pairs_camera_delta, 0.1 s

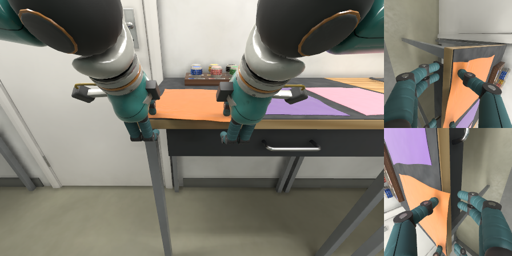R 81 -12 335, -3 35 94, 1 94 -35, 36, tips 0 -27 145, 12 26 147, -12 26 147. L -92 -15 340, 1 35 94, -1 -94 35, 35, tips 0 27 146, 12 -24 147, -12 -25 147. Base. Head 0 29. Camera 945, 0 -88 -48

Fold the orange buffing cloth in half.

R: position x=+0 y=+3 z=-1 rotation rx=-0.4 ry=+0.0 rz=-0.1 grip=-15 thumb thumb_x=+0 thumb_y=+6 thumb_z=-2 index index_x=+0 index_y=-1 index_z=+0 middle middle_x=+0 middle_y=+0 middle_z=+0 | L: position x=+0 y=+6 z=-4 rotation rx=-0.5 ry=+0.0 rz=+0.1 grip=-15 thumb thumb_x=+0 thumb_y=-9 thumb_z=-2 index index_x=+0 index_y=+0 index_z=+0 middle middle_x=+0 middle_y=+0 middle_z=+0 | base forward=+0 left=+0 turn_left=+0.0 | head pan=-0.1 tilt=+0.0
